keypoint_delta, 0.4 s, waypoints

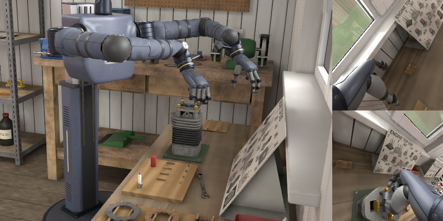R 139 431 1512, 0 100 0, 65 0 -76, 7, tips 18 31 106, 18 63 108, 7 43 74, -10 40 66, -22 39 60. L 342 402 1698, -1 100 0, -74 -1 68, 94, tips 15 8 124, 24 -101 125, 6 -101 125, -10 -41 66, -21 -39 60. Base. Camera 608, 1 29 96, 100 -4 0

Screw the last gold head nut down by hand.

R499483499497500502505500498t500498500i500502500m500500500r500501499l500500500 L499500500497499502504499496t500500500i500500500m500501500l500500500 B500500500
